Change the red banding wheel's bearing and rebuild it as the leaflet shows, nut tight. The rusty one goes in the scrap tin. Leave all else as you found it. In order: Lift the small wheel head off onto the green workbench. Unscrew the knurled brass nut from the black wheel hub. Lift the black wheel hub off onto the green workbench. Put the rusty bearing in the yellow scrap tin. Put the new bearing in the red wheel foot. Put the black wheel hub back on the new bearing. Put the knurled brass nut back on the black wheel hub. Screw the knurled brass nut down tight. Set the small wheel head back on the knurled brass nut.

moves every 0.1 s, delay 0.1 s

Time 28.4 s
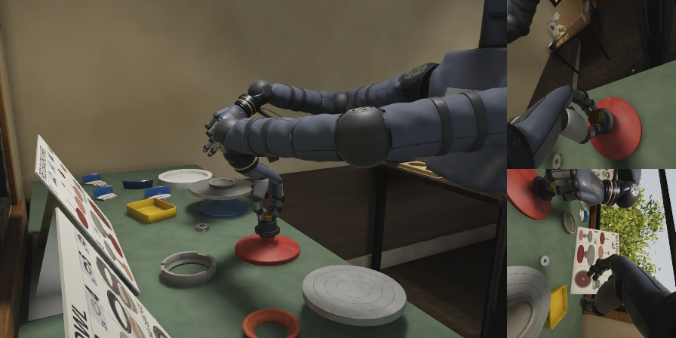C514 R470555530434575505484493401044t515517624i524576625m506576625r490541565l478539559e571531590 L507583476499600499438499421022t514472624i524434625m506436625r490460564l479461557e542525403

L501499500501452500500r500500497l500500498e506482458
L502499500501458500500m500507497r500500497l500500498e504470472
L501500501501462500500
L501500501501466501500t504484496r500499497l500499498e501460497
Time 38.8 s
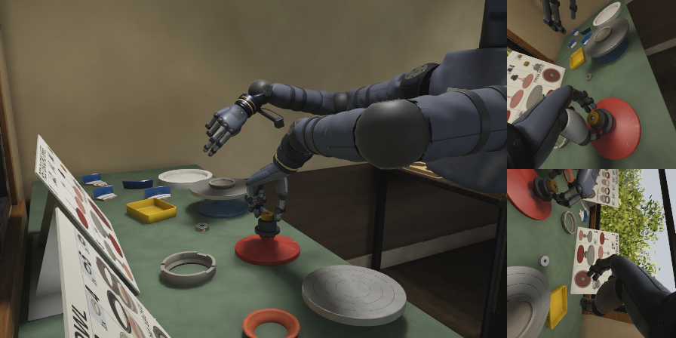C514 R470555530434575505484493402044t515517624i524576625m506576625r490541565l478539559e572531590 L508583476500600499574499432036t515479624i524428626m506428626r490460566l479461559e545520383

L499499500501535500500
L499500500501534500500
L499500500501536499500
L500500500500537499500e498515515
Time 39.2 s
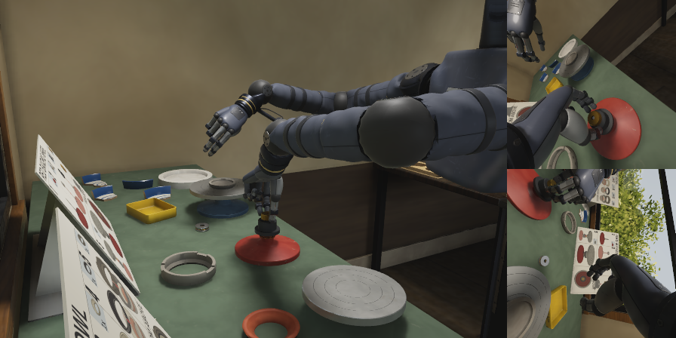C514 R470555530434575505484493402044t515517624i524576625m506576625r490541565l478539559e572531590 L507583476499600499529499404036t515479624i524428626m506428626r490460566l479461560e546521382

L500500500500540500500
L500500501500547501500
L500501501500552500500
L500500500500554500500e494496560
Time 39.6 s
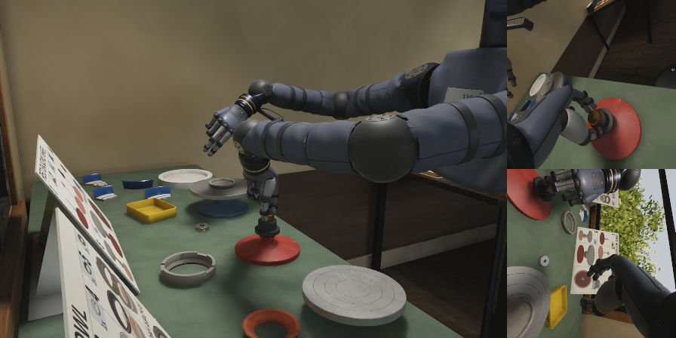C514 R470555530434575505484493402044t515517624i524576625m506576625r490541565l478539559e572531590 L507583476500600500468499405036t515479624i524428626m506428626r490460566l479461560e544528392

L500500500500552500500
L500499500499548501500
L501500500499543501500
L500499499498527500500
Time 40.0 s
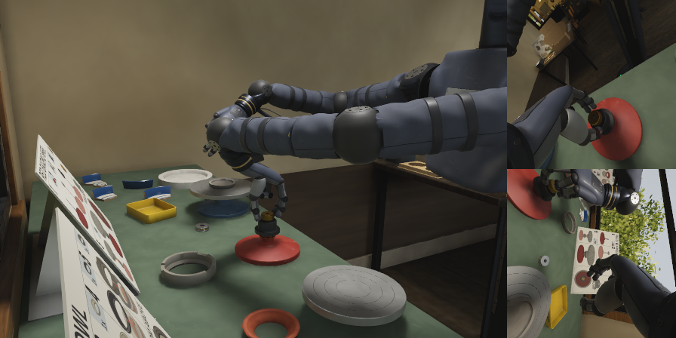C514 R470555530434575505484493402044t515517624i524576625m506576625r490541565l478539559e571531590 L507583476500600501412501453036t515479624i524428626m506428626r490460566l479461560e543526419

L500499499498510500500
hold
hold
hold
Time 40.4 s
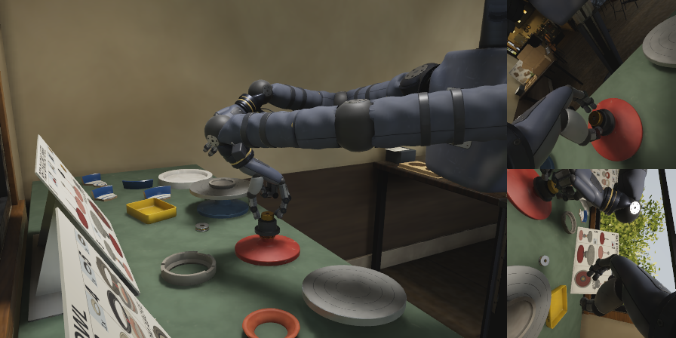C514 R470555530434575505484493402044t515517624i524576625m506576625r490541565l478539559e571531590 L507583477501600500403501476036t515479624i524428626m506428626r490460566l479461560e546525431

hold
Lt500495500i500506500m500506500
hold
L500500500t500495500i500506500m500506500
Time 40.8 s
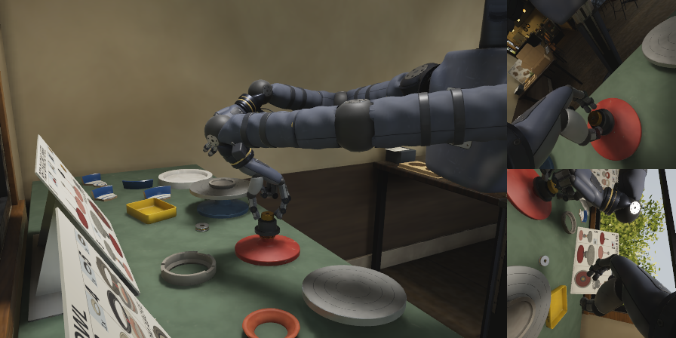C514 R470555530434575505484493402044t515517624i524576625m506576625r490541565l478539559e571531590 L507583476500600500403500475035t515478624i524429626m506429626r490460566l479461560e546525431

L500500500500499501500t500496500i500506500m500506500
L500500500500498501500t500499500i500506500m500506500
L500500500500496500500i500502500m500501500
L500500500500487500500t501493498i499504498m500503498l500500499
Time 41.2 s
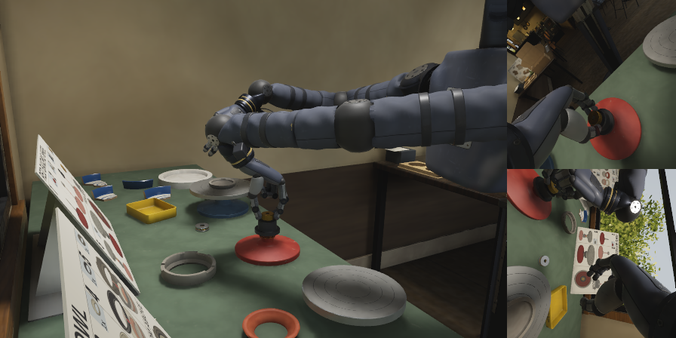C514 R470555530434575505484493402044t515517624i524576625m506576625r490541565l478539559e571531590 L507583476499600500403499474025t515475625i524435626m506435626r490460566l479461560e545525430

L499500499500475500500t501485496i499506497m500506496r500500497l500500497
L499500499501462500500t502481495i498509497m500508496l501500497e492505442
L500499499501452500500t502485496m500507497r500500497
L500499499501446500500t502484496r500500497l501499498
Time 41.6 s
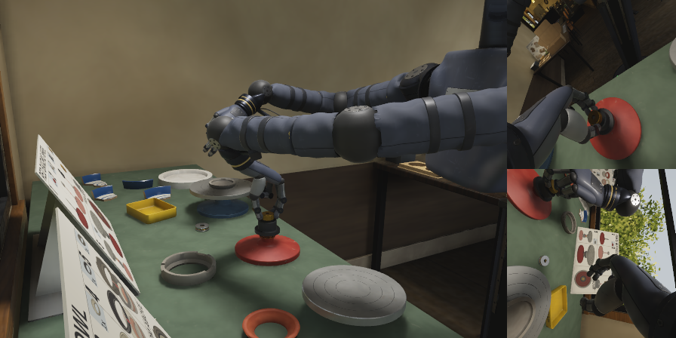C514 R470555530434575505484493402044t515517624i524576625m506576625r490541565l478539559e572531590 L507583477499600499418499442022t514473624i524435625m506436625r490460563l479461557e543527415

L500499500501446500500m500508497l501500498e506497438
L501499500501451500500r500500497l500500498
L501499500501457501500r500500497l500500498e504480466
L500499500501460501500
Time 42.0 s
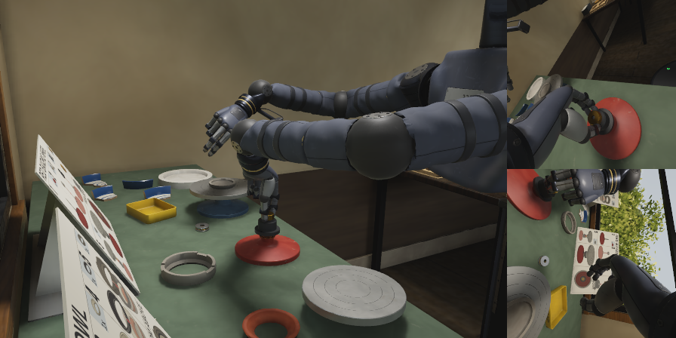C514 R470555530434575505484493402044t515517624i524576625m506576625r490541565l478539559e572531590 L507583476500600499481499402022t514473624i524435625m506436625r490460561l479460555e544526390

L500499500501463501500t504484495r500499497l500499498
L501499500501466500500
Re500499500 L501499500501467500500e500487497
Re500500500 L501500501500466500500t504484496r499499499l500499499e501509498
